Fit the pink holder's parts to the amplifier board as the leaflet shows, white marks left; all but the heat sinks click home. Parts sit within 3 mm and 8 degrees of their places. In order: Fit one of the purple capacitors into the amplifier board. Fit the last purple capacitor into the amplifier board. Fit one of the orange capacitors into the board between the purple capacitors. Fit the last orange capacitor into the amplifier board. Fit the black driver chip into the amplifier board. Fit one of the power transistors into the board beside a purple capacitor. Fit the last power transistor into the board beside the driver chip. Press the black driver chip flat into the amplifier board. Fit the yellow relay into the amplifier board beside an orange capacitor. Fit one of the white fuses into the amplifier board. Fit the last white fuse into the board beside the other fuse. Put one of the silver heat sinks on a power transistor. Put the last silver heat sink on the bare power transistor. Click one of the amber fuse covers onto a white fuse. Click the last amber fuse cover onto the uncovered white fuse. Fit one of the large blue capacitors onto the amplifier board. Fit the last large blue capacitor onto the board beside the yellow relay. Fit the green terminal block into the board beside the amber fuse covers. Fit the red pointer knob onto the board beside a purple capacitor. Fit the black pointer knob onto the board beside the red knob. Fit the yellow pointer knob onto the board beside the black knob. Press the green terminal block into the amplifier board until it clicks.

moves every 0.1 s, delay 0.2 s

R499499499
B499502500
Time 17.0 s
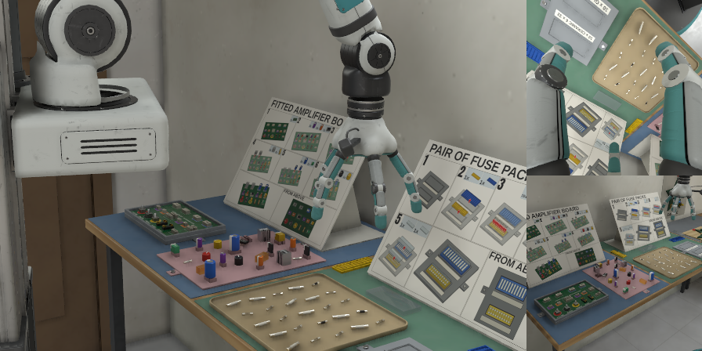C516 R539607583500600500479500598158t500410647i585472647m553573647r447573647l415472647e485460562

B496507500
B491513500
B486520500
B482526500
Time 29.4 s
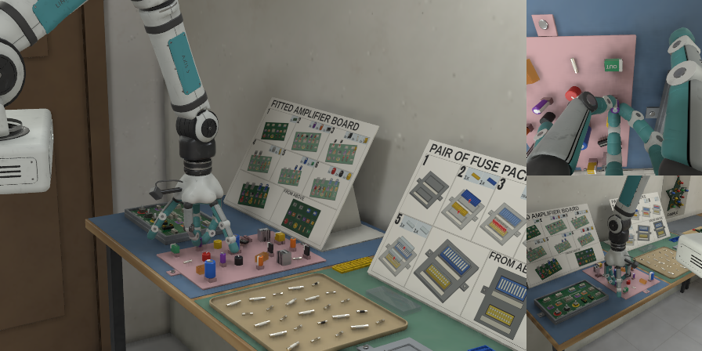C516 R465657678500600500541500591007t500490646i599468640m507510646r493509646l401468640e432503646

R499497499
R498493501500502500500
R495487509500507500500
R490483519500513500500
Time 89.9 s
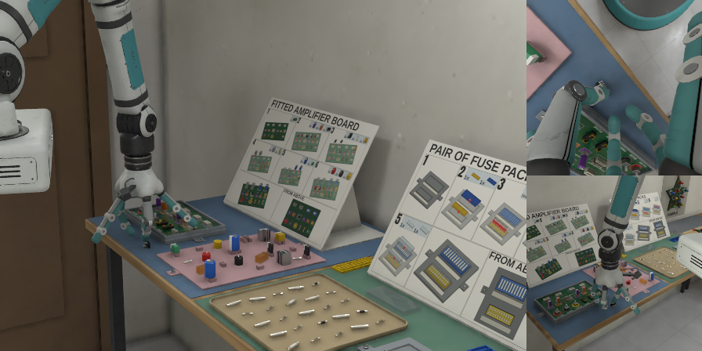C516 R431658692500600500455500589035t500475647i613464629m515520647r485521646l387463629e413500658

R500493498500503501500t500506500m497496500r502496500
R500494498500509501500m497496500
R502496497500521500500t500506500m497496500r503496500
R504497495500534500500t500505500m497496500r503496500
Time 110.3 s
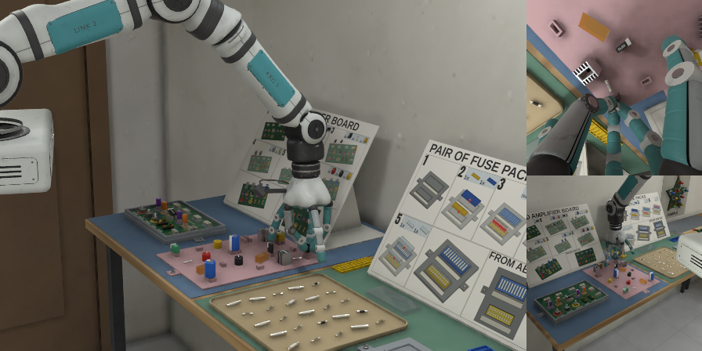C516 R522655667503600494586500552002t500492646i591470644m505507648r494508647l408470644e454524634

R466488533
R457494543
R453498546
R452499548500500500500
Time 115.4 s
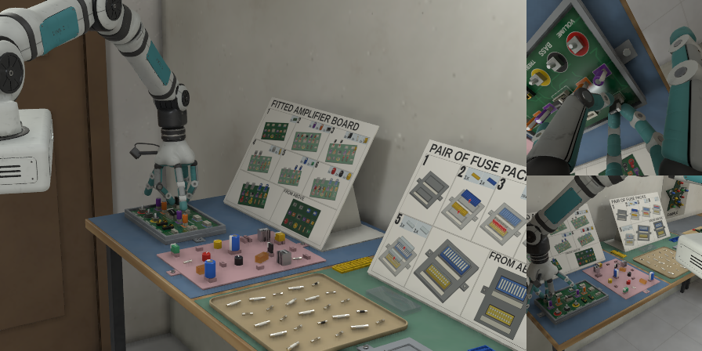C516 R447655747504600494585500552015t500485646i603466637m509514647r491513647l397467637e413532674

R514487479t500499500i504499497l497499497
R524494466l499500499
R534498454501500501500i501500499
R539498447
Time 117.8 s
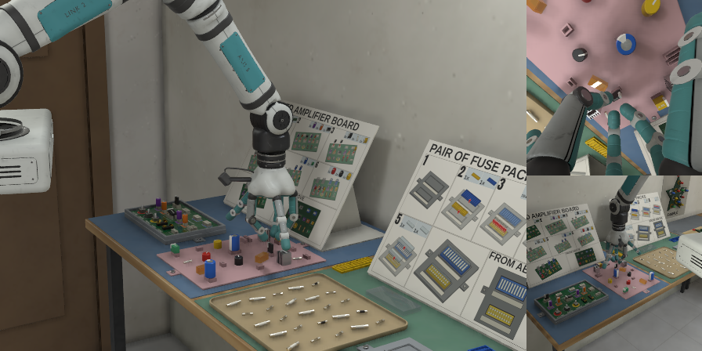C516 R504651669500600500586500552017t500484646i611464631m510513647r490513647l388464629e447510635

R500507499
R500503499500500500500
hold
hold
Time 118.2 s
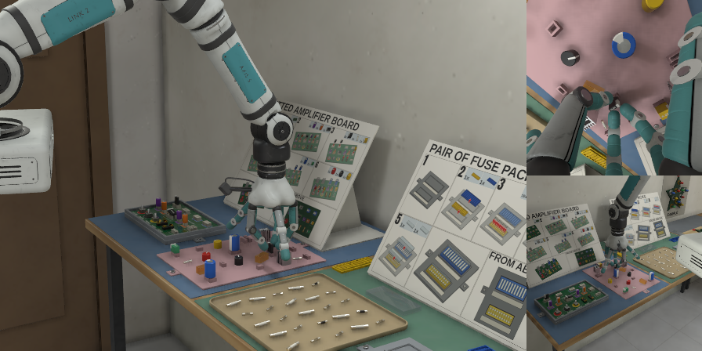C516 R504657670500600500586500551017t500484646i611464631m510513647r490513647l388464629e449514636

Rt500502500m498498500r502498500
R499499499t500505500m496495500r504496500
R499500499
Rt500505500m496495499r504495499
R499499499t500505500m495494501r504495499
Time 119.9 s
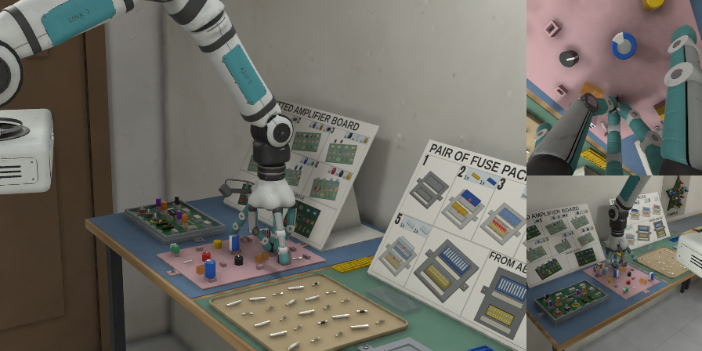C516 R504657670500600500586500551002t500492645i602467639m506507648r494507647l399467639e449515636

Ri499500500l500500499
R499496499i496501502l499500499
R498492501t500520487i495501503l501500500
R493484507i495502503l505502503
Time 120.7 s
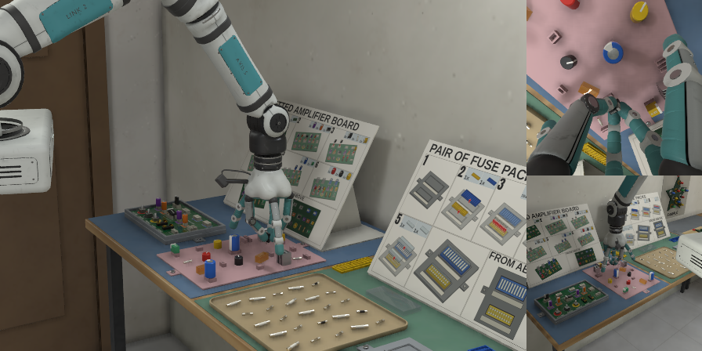C516 R501651674500600500586500551002t500493646i593470644m506508648r494508647l405469643e445511638

R457497552t500520486r512481485l502500501
R457499552l503501501
R457500552
R457501553
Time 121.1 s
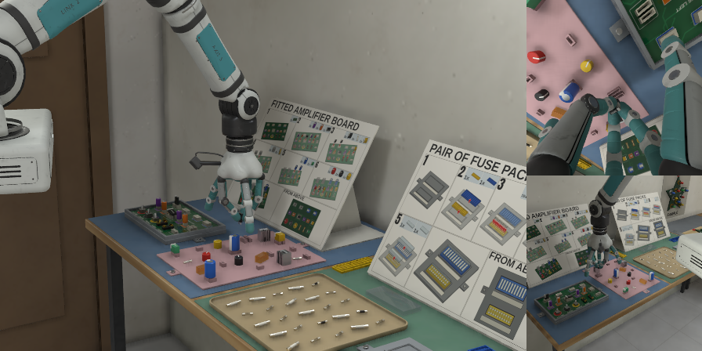C516 R484648695501600500586500551002t500493646i592470644m506508648r494508647l408470644e436509648

R457502552
R458504550
R461505546
R471505536501499501500
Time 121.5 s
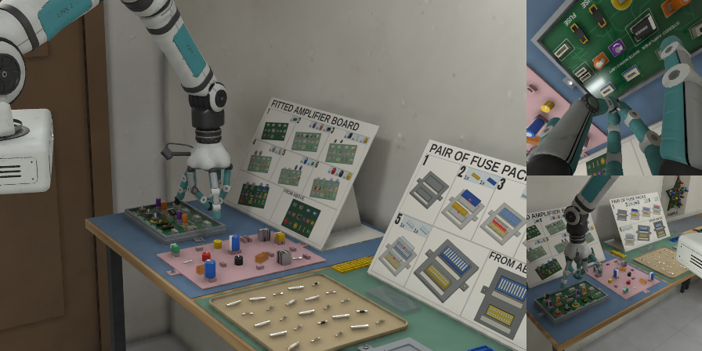C516 R466649719500600499586500551002t500493646i592470644m506508648r494508647l411471645e425513660

R481504523t501520486m488484487r513481485
R491502510
R496500502
hold
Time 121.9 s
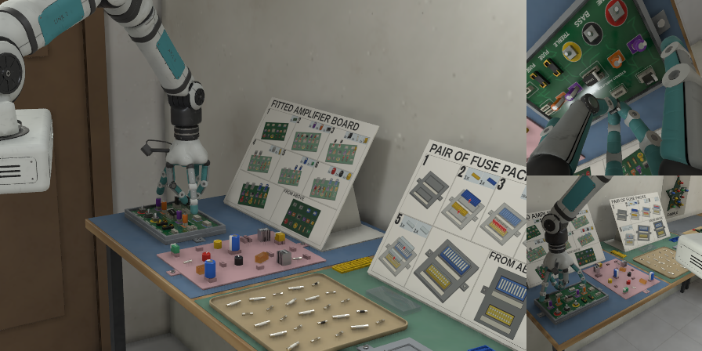C516 R454652736500600500585500552002t500493646i592470644m506508648r494508647l411471645e419521668

hold
hold
R500500499
R500503499
R500505499
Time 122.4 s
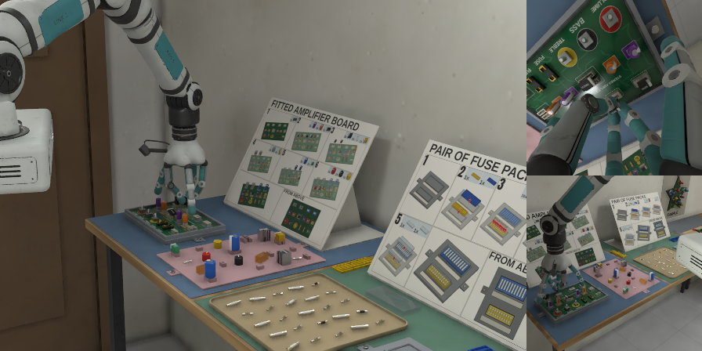C516 R453652736499600500585500552002t500493646i592470644m506508648r494508647l411471645e418521668

R500504499
R499504499t501520485m489485488r513480484
R499504499
R499505499
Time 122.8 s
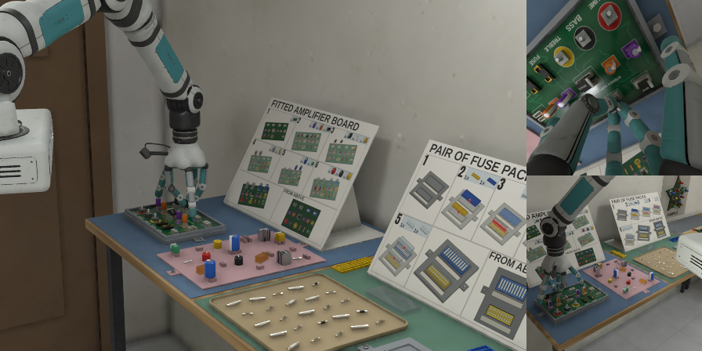C516 R453654737499600500585500552002t500493646i592470644m506508648r494508647l411471645e419522669

R499506498
R499507498
R498507498t501519487m489484488
R498507498
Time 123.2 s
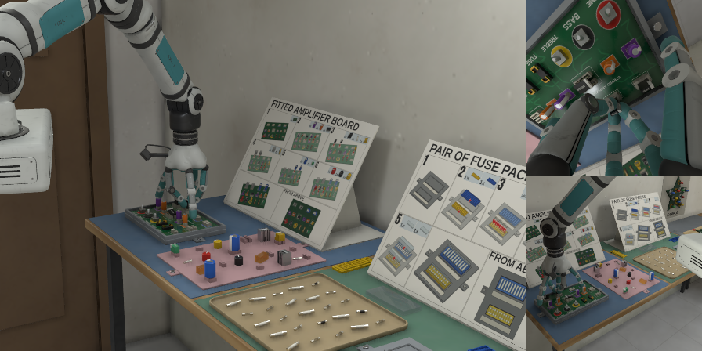C516 R453655737500600500585500552002t500494645i592470644m506509648r494508647l411471645e419524669

R497507498t501517488m489483488
hold
R497507498
hold
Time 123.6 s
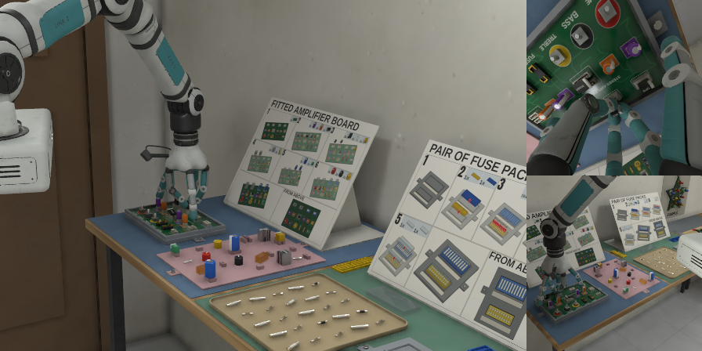C516 R454655737500600501585500552002t500495644i592470644m505509649r494509648l411471645e419524669

hold
R497507497t501516489r514477482
R495508496499499500500t501515490
R494510496
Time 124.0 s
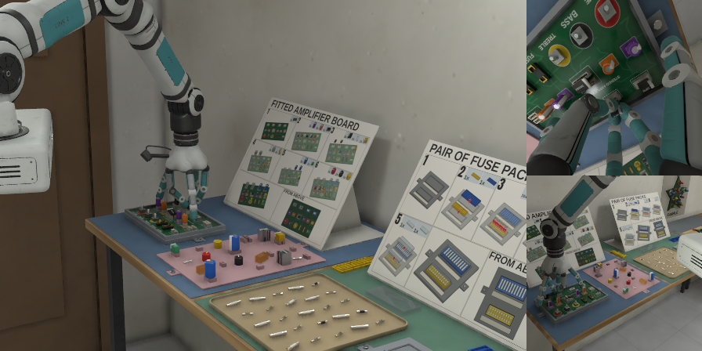C516 R454655737500600501585500552002t500495643i592470644m506510649r494510648l411471645e419524669

R494510496499499501500t500516489m487479484r513481485
R494511496
hold
R495510496
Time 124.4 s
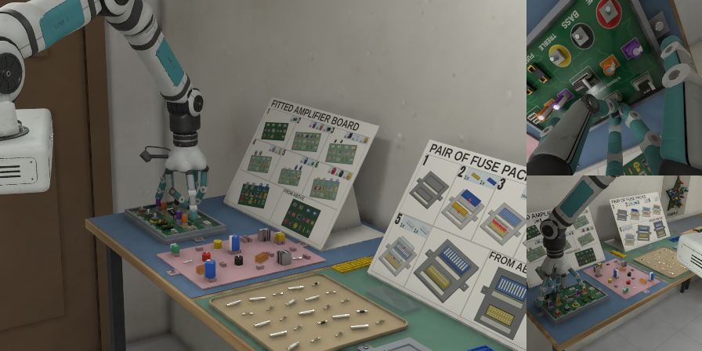C516 R453656737500600500585500553002t500497642i592470644m505510649r494511648l411471645e419524669

R495511496
hold
R496511496
hold
hold
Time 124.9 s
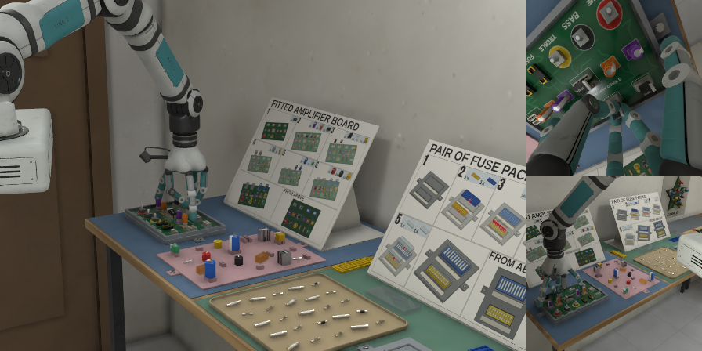C516 R453656737500600500585500553002t500498642i592470644m505511649r494511648l411471645e419525669

hold
R498503497t500512493
R496505496
R495506495
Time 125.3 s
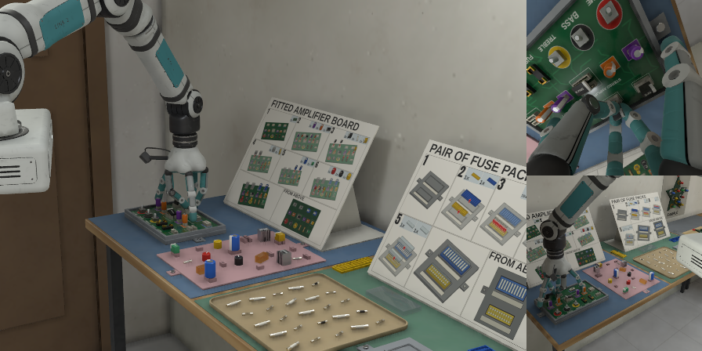C516 R453656737500600500585500553002t500499641i592470644m505511649r494511648l411471645e419525670

R495504495
R495503495
R495502495
R495502495
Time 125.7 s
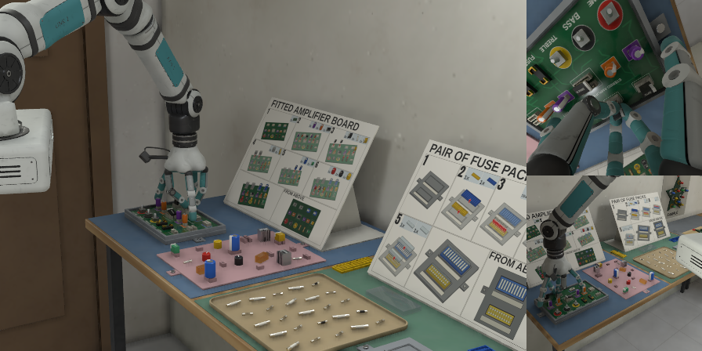C516 R453656737500600500585500553002t500499642i592470644m506512649r494512649l411471645e419524669

R495502495
Rt500513490
R496503496
hold
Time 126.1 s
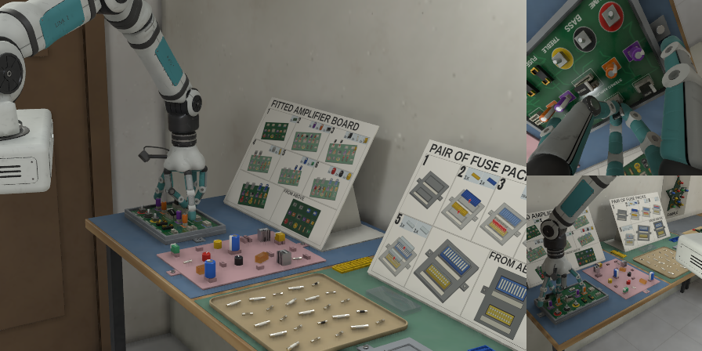C516 R453655736500600500585500553003t500498642i592470644m506512649r495512648l411471645e419523669

hold
R496502496
R496501496t500510493m490482488r509483489
Rt500504498m496494497r503494497
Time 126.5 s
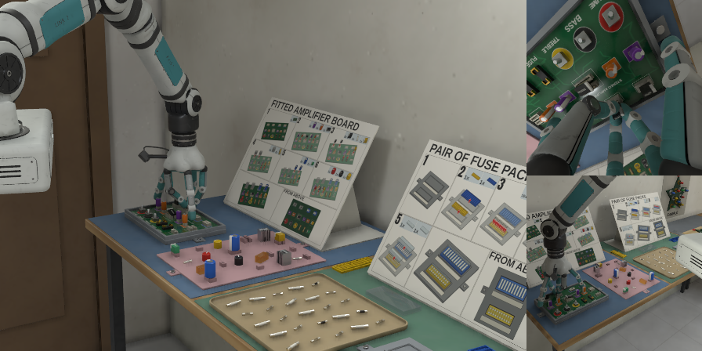C516 R453656736500600500585500553003t500499642i592470644m506512649r495512648l411471645e418523669

Rt500500499m500501500r500501500
Rt500499500
R498502497m500499499r500500499
Rt500499500m500499499r500499499
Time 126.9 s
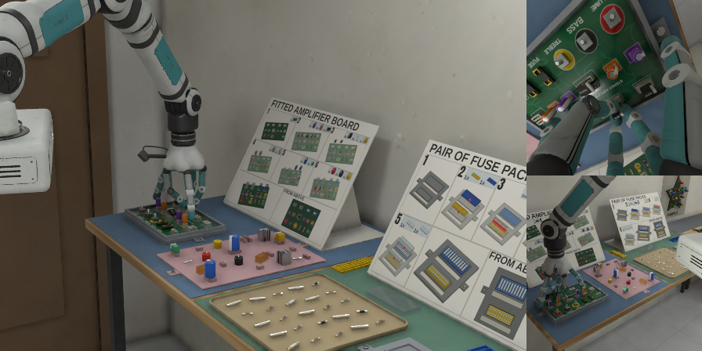C516 R452655736500600500585500553007t500498642i592470644m507514650r494514649l411471645e418523669

Rt500496500i501500499m501500499r499500499l498499499
Rt500494500m502501499r498501499
Rm502501499
Rt500498500m502501499
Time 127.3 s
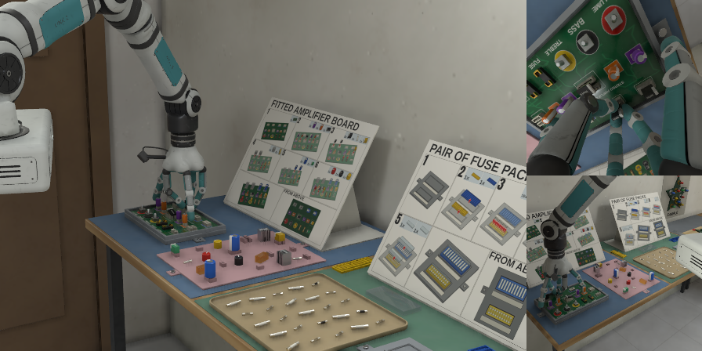C516 R452656736499600500585501553010t500495642i592470644m507515650r493515649l411471645e418523669

Rt500501500
R499498499t500502500m502501500
R499496499
R499495499m501500500
R500495499m499500500
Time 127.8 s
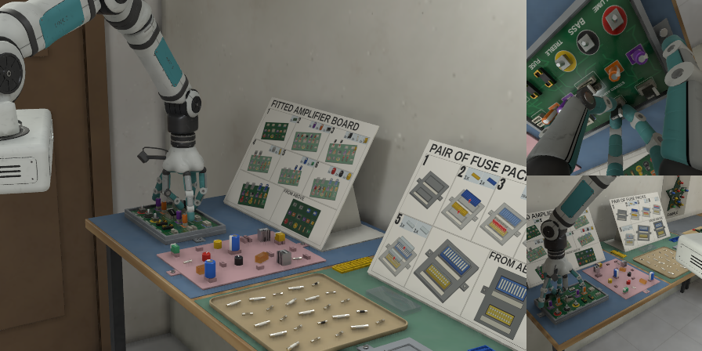C516 R452656736499600499585501553014t500492642i593470643m509517649r491516648l410471644e418523669

R500496499
hold
Rt500497502i509497495m500498499r500498499l490497494
Rt500495503i512496492m500497499r500497499l487496492
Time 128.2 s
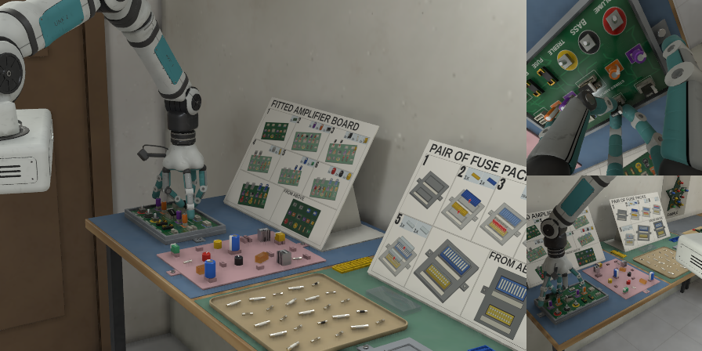C516 R452655736499600500585501553014t500493642i593470643m509517649r491516648l410471644e418522669

Rt500493503i513496491m501498498r499499499l487496492
R500498499500501500500t500491502i511496491m502501499r497502499l487496491
R500498500500501499500t500492501i508497493l490497493
R501498500500501499500i506498495m502502500l493497494
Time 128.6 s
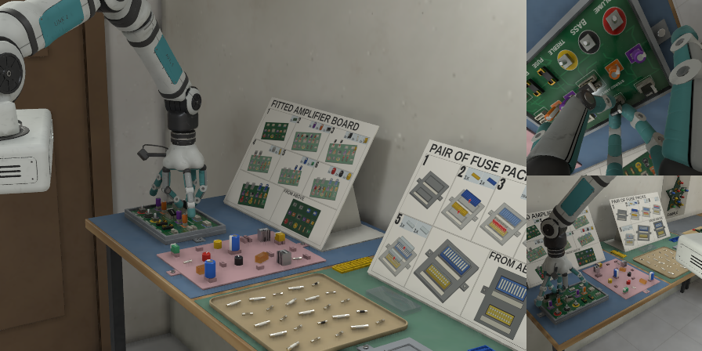C516 R452654736499600499585501553014t500488645i603466637m509515648r491514647l399467638e418522669

R501498500l496499497
R501498500500501500500l498499498
R500498500i501500499
hold
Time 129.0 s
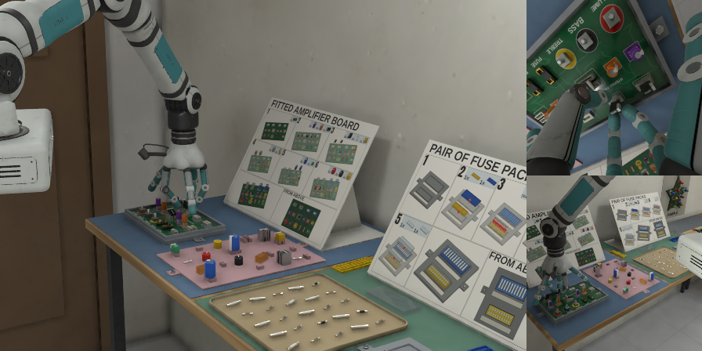C516 R453654736500600499585500552024t500481646i612463630m511516647r488516646l388464630e418522669

Rl498500498
Rl497499497
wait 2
R500499498501500500500t500502500m498496499r502497500l499499499
Rt500504500m497495499r502496500
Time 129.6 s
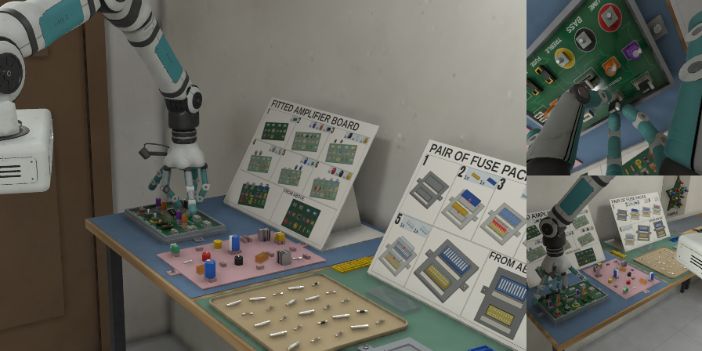C516 R453654736500600499586501551024t500481646i613463629m512517647r488517646l388464630e418523669

R500499499501500499500m497496500r503496500l499500499
Rt500504500m497496500r503496500
Rt500504500m497496500r503496500
Rt500504501m497496500r503496500
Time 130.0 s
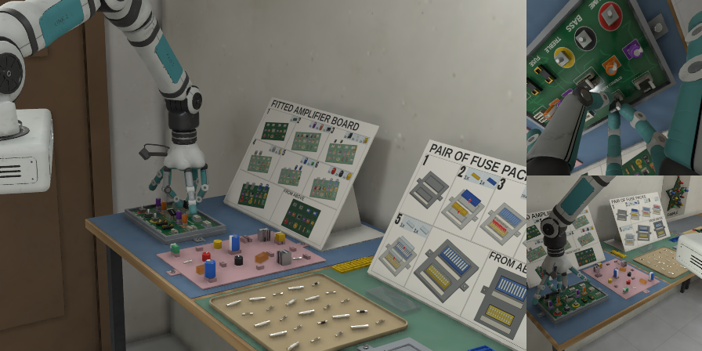C516 R453654736500600500586499551016t500484646i613463629m509512647r491513647l388463630e418522669

Rt500504501m497496500r503496500
Rt500505500m497496500r503495500
Rt500506499m496494501r504495500
Rt500502499m497497500r505494501
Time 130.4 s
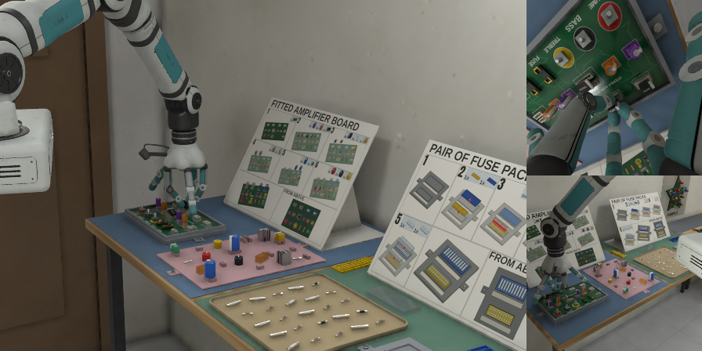C516 R453654736501600500586499551007t500489647i613463629m507509647r493509647l389464631e418522669

Rt500509495i498501502m494493494r506493494l499500499
R499503498t500517488i496501503m489487487r510487487l502501502
R499505499t500523484i494502505m487483484r513484483l505502504
R499505499t500521485i494502505m488484486l507502505
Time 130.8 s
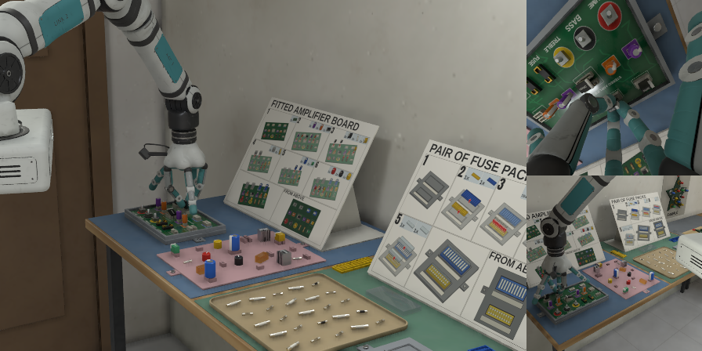C516 R453654736501600500586499551003t500490647i612464630m506507648r494507649l390464632e418522669

R499505498t500519487i494502505l507502505
R499506498i494502505r512484487l506502504
R499507498i494502504l506502504
R499507498i494502504l507502504
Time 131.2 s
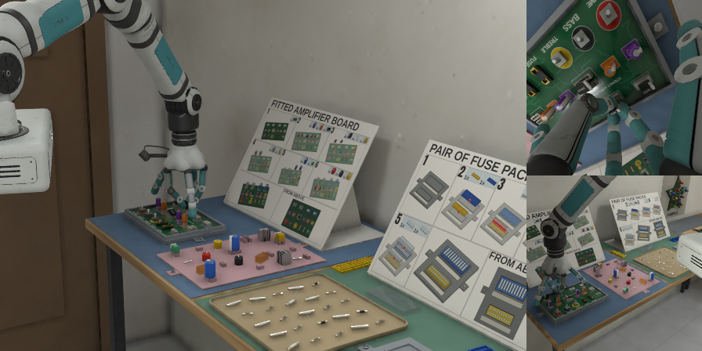C516 R453655737501600501586499551002t500492646i605466635m505507647r494508647l397467637e418523669

R499507498i494502504r512485488l507502504
Rt500519487i494502504l507502504
R499508497i494502504l507502503
Ri493502504
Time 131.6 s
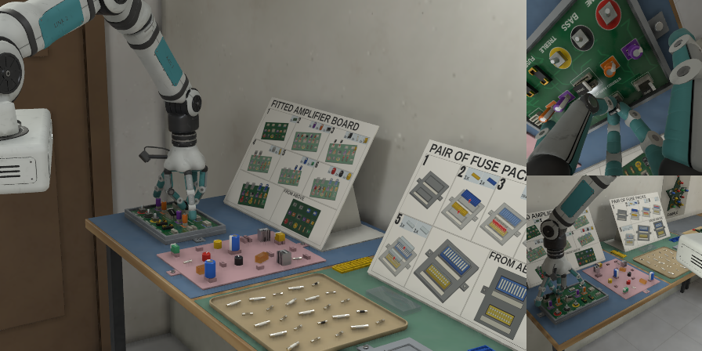C516 R453656737501600501586499551002t500492646i598468640m505507647r494507647l405469642e419524669

Ri494502503r512484487
hold
hold
R499501498t500510494i501500500m494492494r507492494
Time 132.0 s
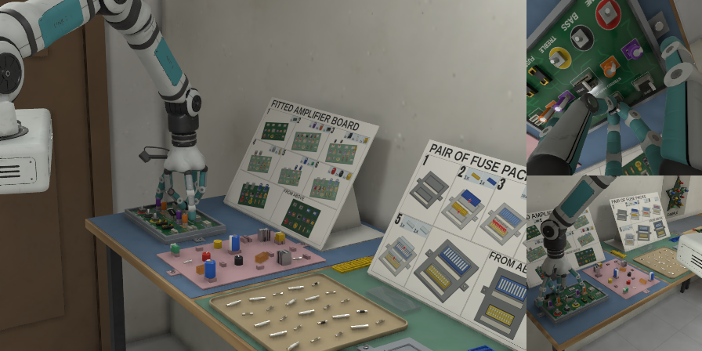C516 R453656737501600501586499551001t500492646i590471645m505507647r494507647l411471645e419524669

R499503498t500501500m500500501r501500500
R499503498t500499500m500500499r499500500
R499502497m500501500r500501500
Rt500500499m501501500r500501500
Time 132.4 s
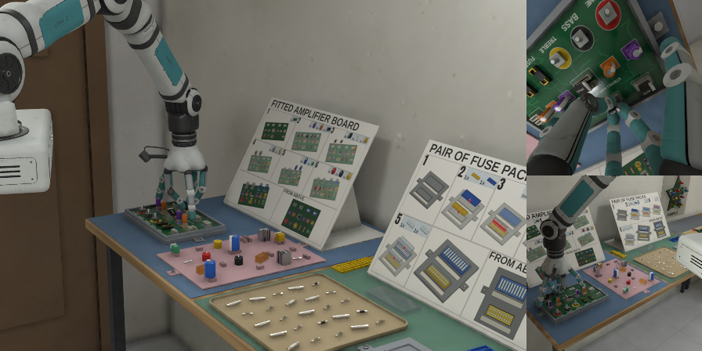C516 R453655737501600500586499551003t500491647i591471645m506508647r493508647l411471645e418524669

Rt500500499i501499499m501501500r499502500l498499499
Rt500496499i503499498m503504500r497505500l497499499
hold
R499501498
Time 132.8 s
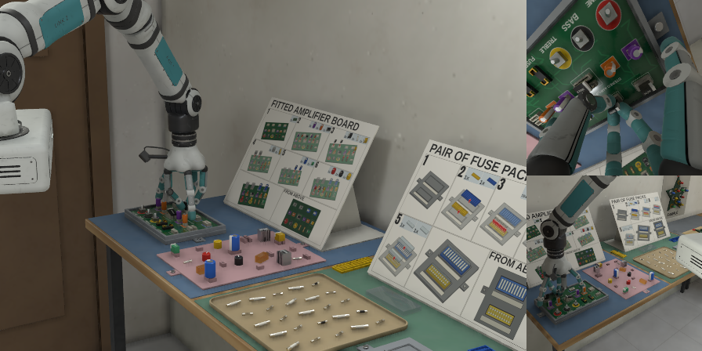C516 R453656737501600501586499551006t500489646i591470644m507508647r493508647l410471644e419524669

Rt500500501m502504501r499502500
Rt500501500m502504502
R499497498t500499500i519494486m501502501r501499499l479493486
R499493499t500502498i517495488m498499499r503496498l481494487
R499486499t500505497i508497495m496495497r505494497l491497494
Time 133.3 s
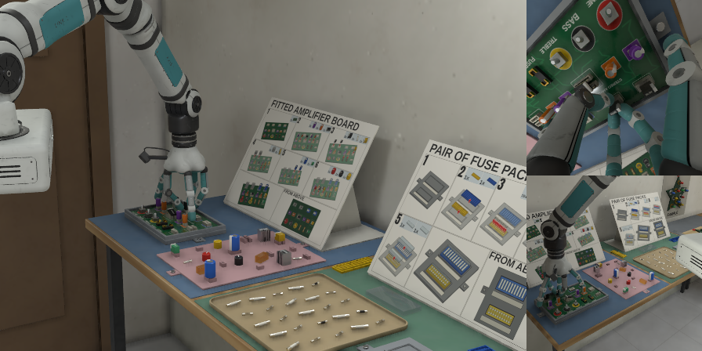C516 R453656736501600500586499551012t500486646i594469642m508510645r491512647l407470643e419524669

R499480498t500509495i495501504m494492495r506492495l505502504
R495482494t500497502i504499496m501502501r499502501l495499496
R487492486t500496502i506498495m501503501r500502501l494498495
R481500481500500501500t500500501i503499498m498500499r502499499l497499498
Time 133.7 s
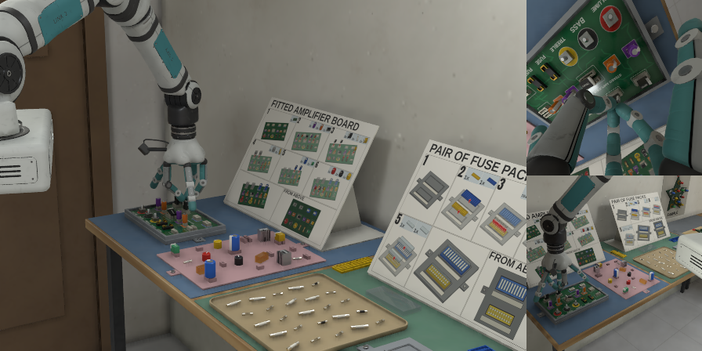C516 R453650736501600501586499551001t500492642i605466636m506506644r493506644l395466636e418520668

R478506478t500498501i503499497m501502501r500502501l497499497
R482508481t500501499i499500500m498499499r501499499l500500499
R489506488t500497502i502499498m501503502r499503502l498499498
R495503495i502499498
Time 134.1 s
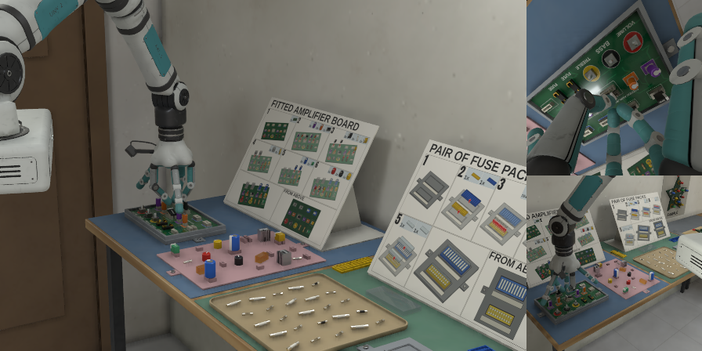C516 R445651728500600500586500551007t500488645i610464632m507509645r493509645l389464631e415513666

R498501498
Ri503499497
Ri504499496
hold
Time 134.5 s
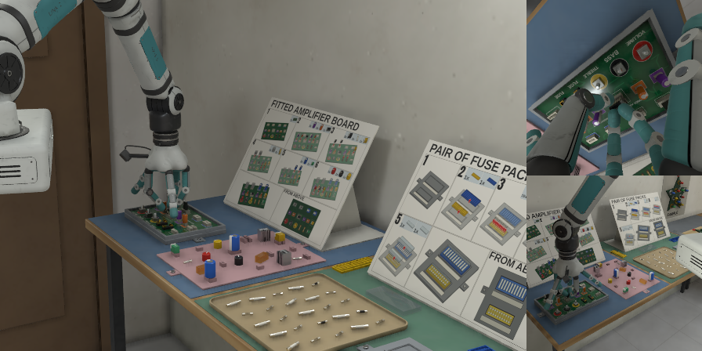C516 R443653727500600500586500551011t500486646i610464632m508511646r492511646l387463629e414512666

R500501499
R500503499
R499506499
R499506499
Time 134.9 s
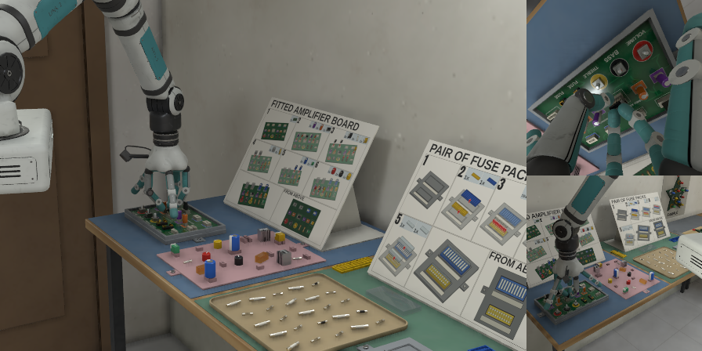C516 R443653727500600500586500551011t500486646i610464631m508511646r492510646l387463629e414513666

R499507498r499502501
R499507498m501503502r500503501
R498507498r500505502
R498508498m501505503
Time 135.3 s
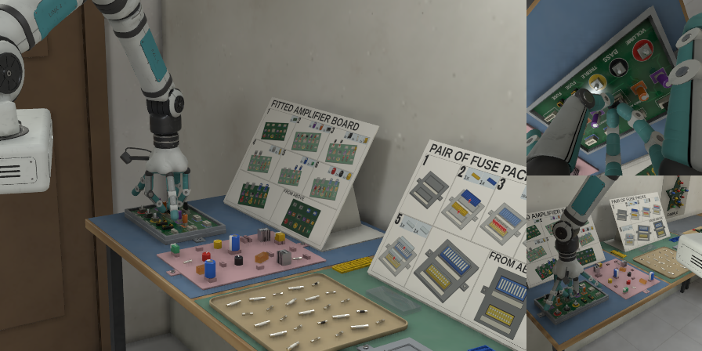C516 R443654727500600501586499551009t500486646i610464631m507508645r491508645l387463629e415514666

R498509498m502506504r501506503
Rm502507504r501507503
R498507497m503507504r500507503
R499508497r501508504
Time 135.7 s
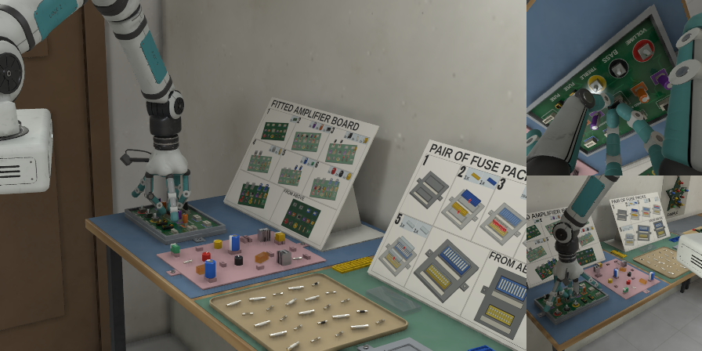C516 R443655727500600501586499551009t500486646i611464631m507509645r491508645l387463629e415514667

Rm503508504
Rm504508505r501509504
R498508498m504509505
Rr500510505
Rm504510505r500511505
R500501499500500500500
R499504498499500501500m505511505r500512505
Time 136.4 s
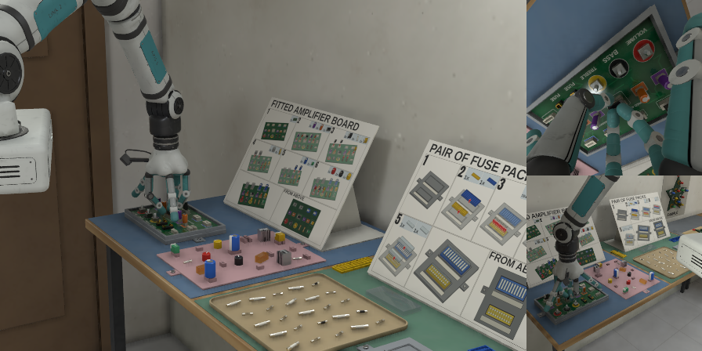C516 R443655727500600501586499551009t500486646i611464631m507509645r492509645l387463629e415514667

R499507499m504509505
R499506498
hold
R499505498m504508504r498509503
hold
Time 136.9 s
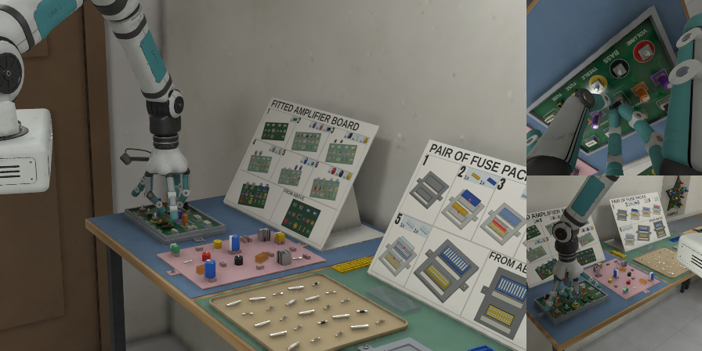C516 R443654727500600500586500551012t500486646i611464631m508512647r493512647l387463629e415514667

R499504498r498508503
Rm505507503r498507503
R500503498m505506503
R500501498r498506503
R500499499m505505503r497505502
R500496499r497504502
R500492499m504503502r497502501
R500489499m500499499r500497499
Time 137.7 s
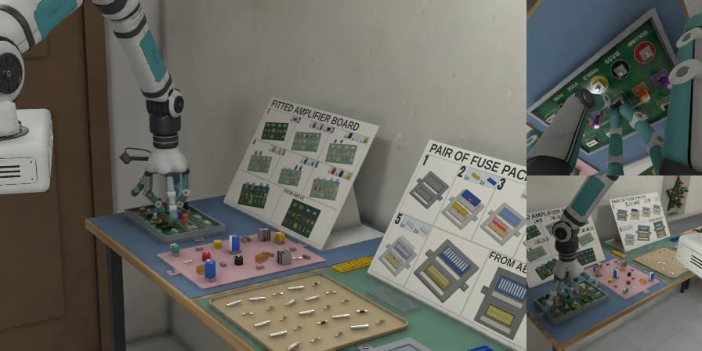C516 R443654727500600500586500551016t500486646i611464631m509515648r492515648l387463629e415514666

R499489499m497495497r501494498
R499491499m496495497
Rm497496498
Rr501498499
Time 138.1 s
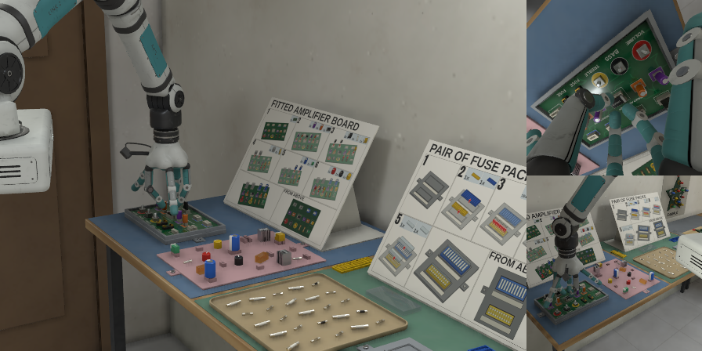C516 R443651727500600500586500551018t500486646i611464631m511515649r491515648l387463629e414511665

hold
hold
R501498498t500496500m502502500r498503500
R504497496t500493500m504505500r496506500
R515496490t500493500m504506500r496506500
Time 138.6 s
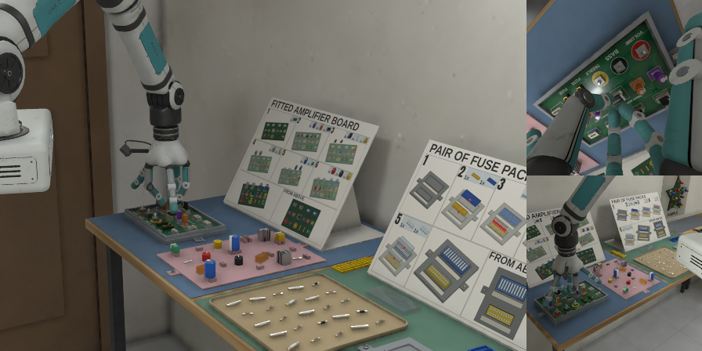C516 R443650727500600500586500551012t500486646i611464631m508512647r492511647l387463629e414511665

R527496483r497504500
R542497474500501500500
R553499468
R558500465
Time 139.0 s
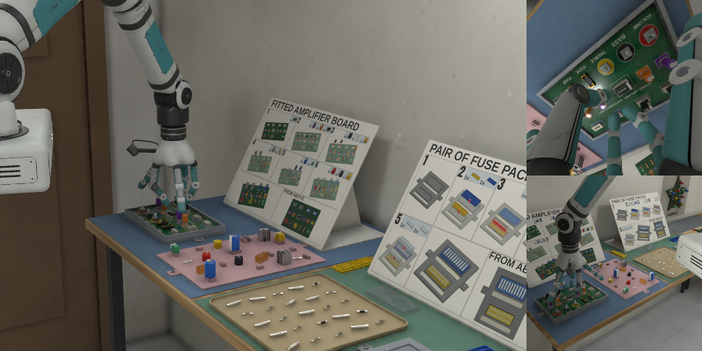C516 R449649723499600500586500551026t500479646i611464631m512517646r488517647l387463629e417510663

R559501465
R559501465
R558502465
R558501465
